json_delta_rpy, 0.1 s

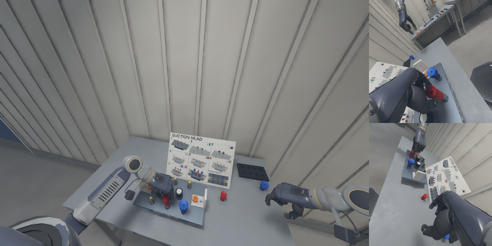R 419 -265 242, 0 0 -100, 49 87 0, 29, tips 15 16 124, 15 77 125, 6 43 74, -10 40 66, -21 39 60. L 387 182 164, 0 -5 -100, -17 98 -5, 15, tips 15 -26 124, 15 -68 126, 6 -43 72, -10 -40 64, -21 -39 58. Base. Camera 119 22 765, 82 21 -54, 25 -97 0

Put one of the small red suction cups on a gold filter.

{"left": {"position": {"x": -0.1, "y": 0.2, "z": -2.5}, "grip": 0.13}}
